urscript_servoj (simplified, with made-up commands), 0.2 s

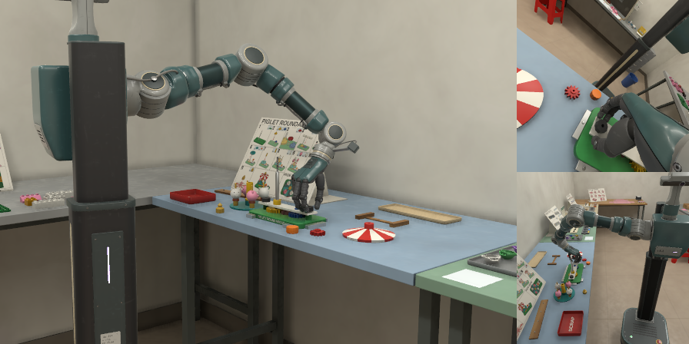R joints 137 67 98 75 23 76 -35, -29 -610 56, -1 -2 -100, -23 97 -2, 33, tips 15 22 124, 24 70 125, 6 71 125, -10 40 66, -22 39 59. Torso joints 656. Base. Camera -1556 307 424, 89 -44 -15, -44 -90 0
servoj([2.3950, 1.1709, 1.7105, 1.3016, 0.4072, 1.3185, -0.6076])
rq_move(166)
set_thumb([0.015, 0.022, 0.124])
set_index([0.024, 0.070, 0.125])
set_middle([0.006, 0.071, 0.125])
set_ring([-0.010, 0.040, 0.066])
set_little([-0.022, 0.039, 0.059])
set_torso([0.656])
set_base([0.000, 0.000, 0.0000])

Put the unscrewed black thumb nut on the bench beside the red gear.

servoj([2.4337, 1.2667, 1.5681, 1.2248, 0.7156, 1.5177, -0.3444])
set_thumb([0.015, 0.023, 0.124])
set_index([0.024, 0.071, 0.125])
set_middle([0.006, 0.070, 0.125])
set_little([-0.021, 0.039, 0.059])
